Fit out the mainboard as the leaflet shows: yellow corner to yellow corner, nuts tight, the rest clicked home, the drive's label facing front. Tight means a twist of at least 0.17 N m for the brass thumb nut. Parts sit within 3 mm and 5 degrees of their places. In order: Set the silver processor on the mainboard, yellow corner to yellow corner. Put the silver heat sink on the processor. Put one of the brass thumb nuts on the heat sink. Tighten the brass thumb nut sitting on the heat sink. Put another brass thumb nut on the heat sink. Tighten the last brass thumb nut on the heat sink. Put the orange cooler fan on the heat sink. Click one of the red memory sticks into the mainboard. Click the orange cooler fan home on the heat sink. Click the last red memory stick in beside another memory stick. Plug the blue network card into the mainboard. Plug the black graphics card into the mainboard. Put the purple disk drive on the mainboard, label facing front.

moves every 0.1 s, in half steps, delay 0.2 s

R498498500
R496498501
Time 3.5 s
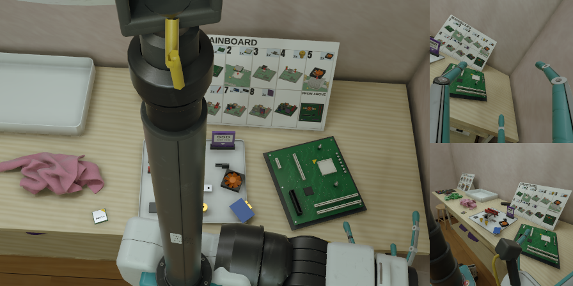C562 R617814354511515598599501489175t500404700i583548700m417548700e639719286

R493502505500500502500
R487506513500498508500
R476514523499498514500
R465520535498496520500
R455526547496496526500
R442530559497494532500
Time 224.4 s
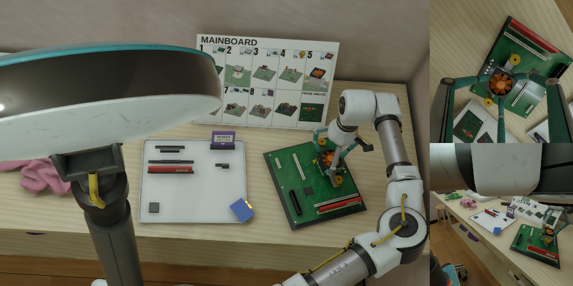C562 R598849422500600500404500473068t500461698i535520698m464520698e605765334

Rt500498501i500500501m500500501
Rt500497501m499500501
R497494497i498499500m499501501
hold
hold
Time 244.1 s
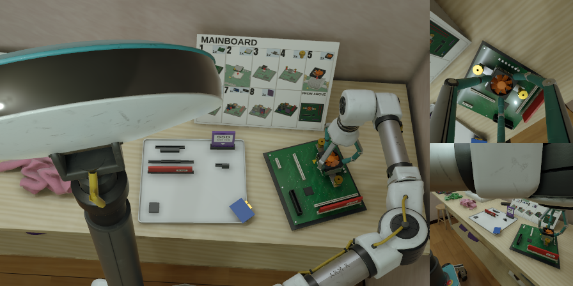C562 R598848422500600500528500404058t500468698i533518699m467518699e606765333

R499506496i472489493m528489493
R499506496
R499508496
R499508496
R499510496
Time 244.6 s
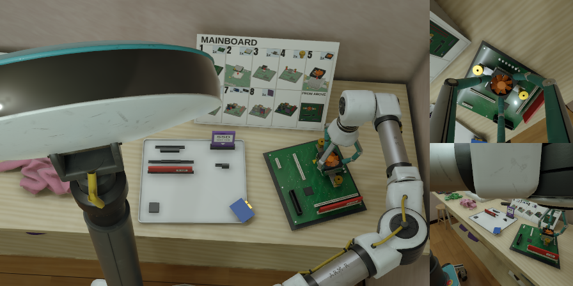C562 R598849422500600500528500404058t500468698i533518699m468518699e606765333

R499512496
hold
R499514494
R499516494
R499518494
R498498498i472490493m528490493
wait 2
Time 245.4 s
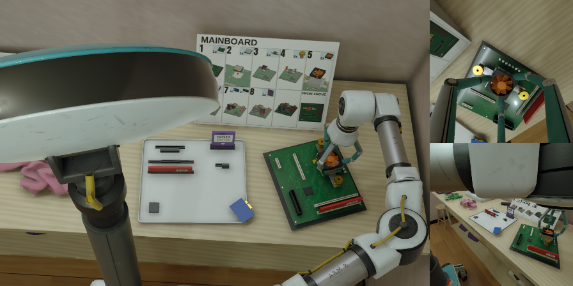C562 R598849422500600500528500404058t500468698i533518699m468518699e606766333

R499500496
hold
hold
R498496498
hold
Rt500515497m528491493
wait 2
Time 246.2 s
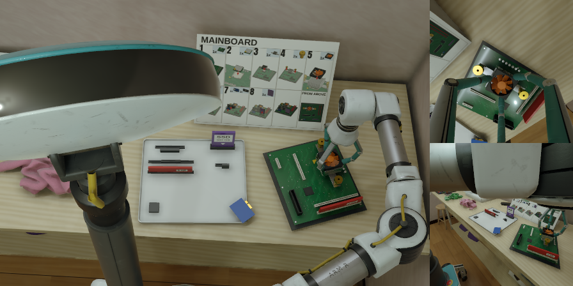C562 R598849422500600500528500404058t500468698i533519699m468519699e605766334

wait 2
Rt500514497i471490492
Ri473490493m526490494
Rt500506499i487495498m513496498
Rt500499500i500500501m501500500
Ri501500500m499501500
Rt500499500i501501500m499501500
Rt500499500i501501500m499501500
Rt500497500i502502500m498502500
Rt500489501i506504500m494504500
Rt500490501i505503500
Ri502501500m497501500
Rm501499500
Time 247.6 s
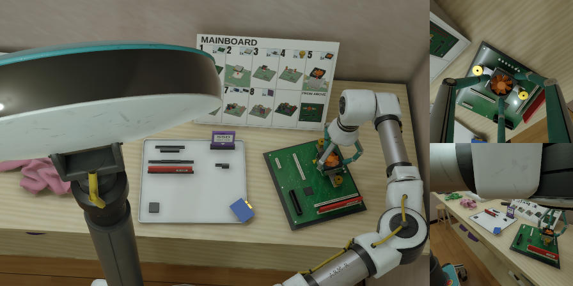C562 R598849422500600500528500404066t500464698i536521700m464521699e606766333

R497498497
R499500496
R499496494
R499488496
R498474498
R497462497
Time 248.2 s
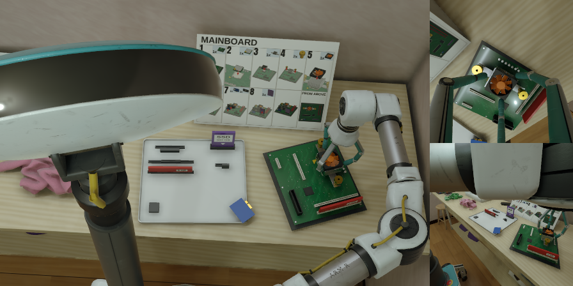C562 R599849422500600500528500404077t500455699i539523700m461522699e606766333

R497452497
R497448497
R498452498
R498460500
R498474498
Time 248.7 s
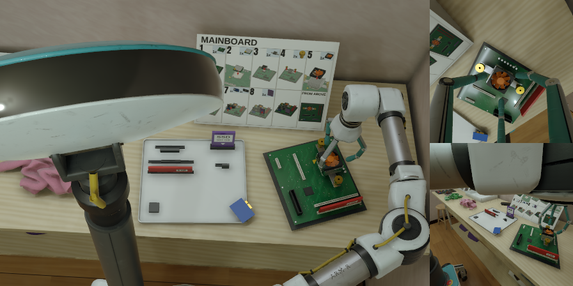C562 R598841422500600500528500404077t500455699i539523700m461522699e606763332

hold
hold
R497494497
hold
hold
R482496496507502497500t500503500i497498500m503498500
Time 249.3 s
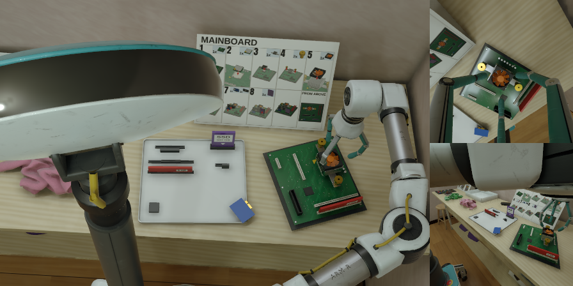C562 R599837422500600500528500404077t500455699i539523700m461522699e606762332

R466494494518502494500t500509500i492495500m508496500
R439494490531504489500t500512500i489494500m510494500
R413492487545506483500t500512500i489494500m510494500
R389492483555506482500t500512500i489494500m510494500
R371490483561506483500t500512500i489494500m510494500e523500435
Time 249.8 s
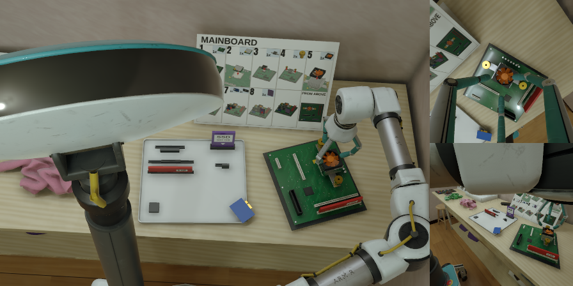C562 R593837422505599510526509404057t500466699i530517700m469518699e608762328

R358494482558506488500t500501500i498499500m502499500e513496462
R352498485552506495500t500507498i491494497m509495498
R351504487540506505500t500503500i497498500m502499500
R351504489530504511500m504498500
R353506489523504515500t500504500i494497499m506497499
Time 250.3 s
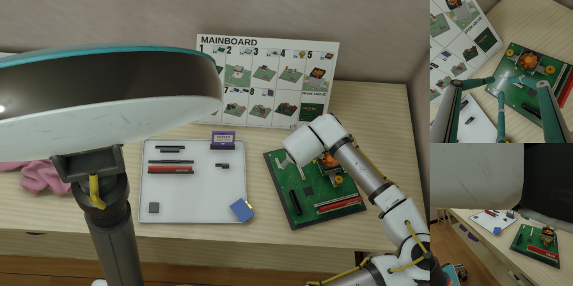C562 R569836422516587546524542413029t500478698i517510698m481511699e611761318

R352508491516504518500t500513496i483490494m517490494e472492568
R352510491510504521500t500499500i502501500m499500500e465492574
R354510494503502521500m494503502e457490581
R354512494499502522500m490506504e450496585
R353512496495502523500e443500588
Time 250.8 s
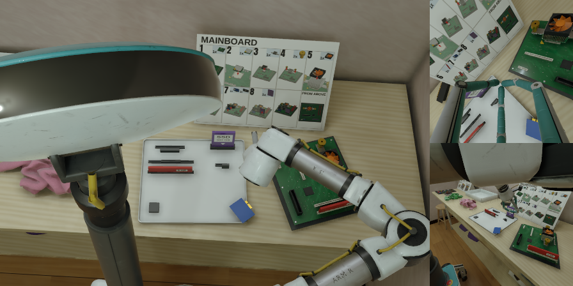C562 R542837421509581557517555418005t500488697i506503696m493504696e606759330

R355514496488502524500e439506587
R355514498483504523500e433506589
R357518499477504519500e420508593
R356522500472504516500e407512596
R360524501467504511500e399516594
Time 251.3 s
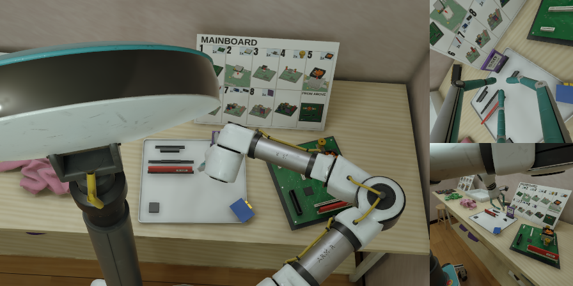C562 R510840420497585552506552415027t500480699i517510699m483510699e594759349

R369528501465504509500e399524586
R389530502468504507500e413526569
R412534499474504506500
R441530499483502504500
R464524498489502502500
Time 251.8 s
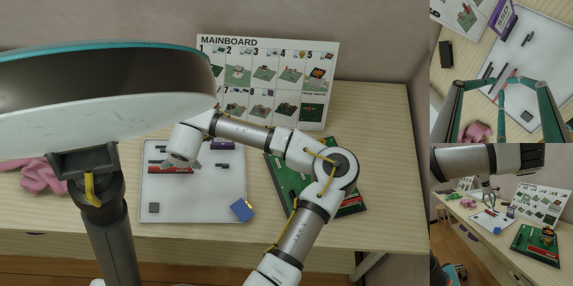C562 R486846420492594534500534406027t500480699i517510699m483510700e574761367

hold
R492506498
hold
hold
hold
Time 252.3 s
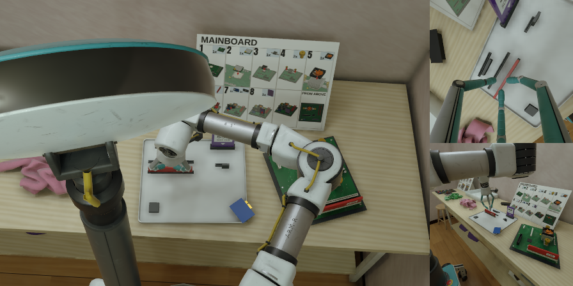C562 R478851419491596526499526403027t500480699i517510699m483510699e567764372

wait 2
R498502500490500498500
R500506502479500493500
R501514504466498488500
R501520504460498487500
R500528502464498488500
R500532500475500492500
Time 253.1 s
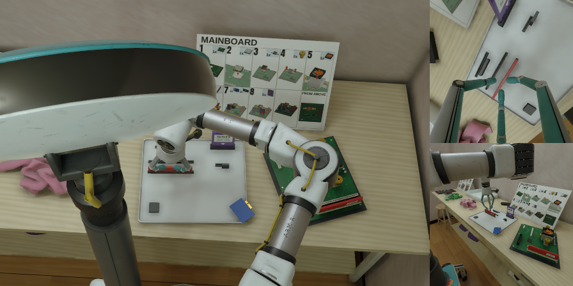C562 R478852419493598520499520402027t500480699i517510699m483510699e564766374

R498528500487500495500
R498522498
R498514500
hold
R498500500500500500500
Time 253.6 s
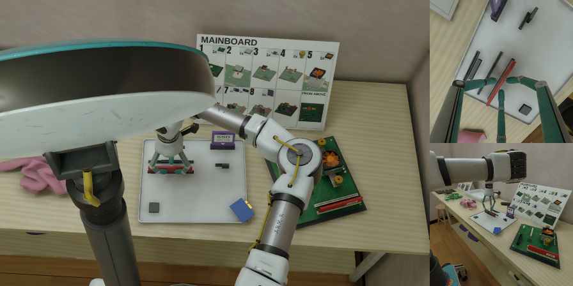C562 R479858418499600500500500400027t500480699i517510699m483510699e557770377

Rt500502500i498499500m502499500
Rt500504500i496498500m504498500
R498498498t500504500m504497500
Rt500504500i496498500m504497500
Rt500504500i496498500m504497500
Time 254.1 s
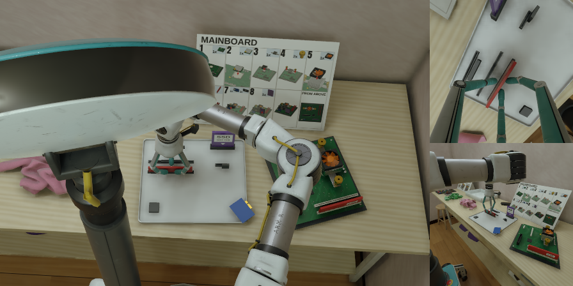C562 R479859418499600500500500400023t500482699i516509699m485509700e557771378

Rt500504500i496498500m505498500
Rt500504500i496498500m505498500
Rt500504500i496498500m505497500
Rt500499500i496497500m500499500
Ri496497500
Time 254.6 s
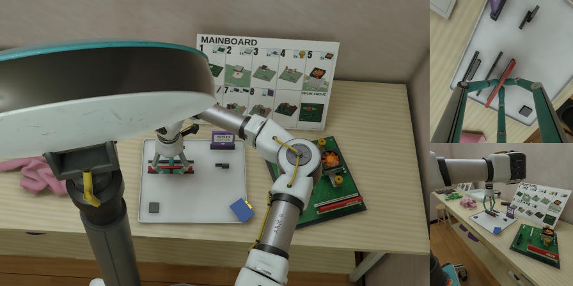C562 R479859418499600500500500400010t500488699i509506699m491506700e557771378

Ri496497500
Ri495497500
Rt500505499i495496498m506496498
Rt500513495i485490492m516491493
Rt500520492i477485486m525485487
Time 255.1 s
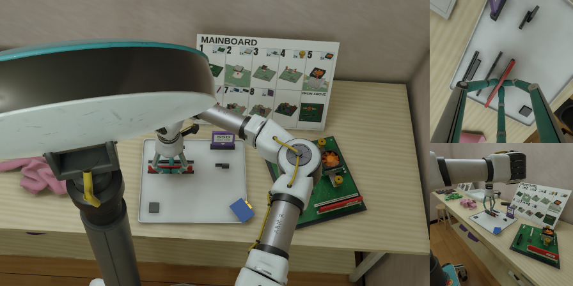C562 R479859418499600500500500400008t500486700i506504700m491505700e557771378

Rt500522491i475484485m525485487
Rm525485487
Rt500520492i476484486
hold
hold
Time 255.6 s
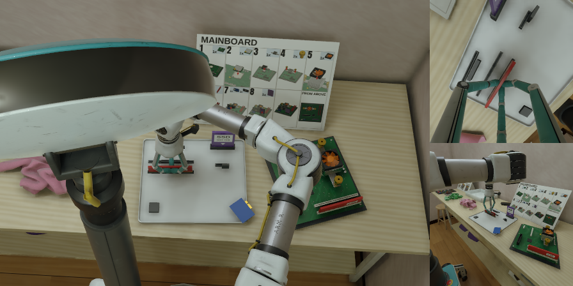C562 R479859418499600500500500400002t500489698i503504699m495504698e557771378

R498490498
R501484496502500500500
R512470494508500500500
R527462490516498502500
R553456483528496502500
R580456473540494503500
R604458464553494502500
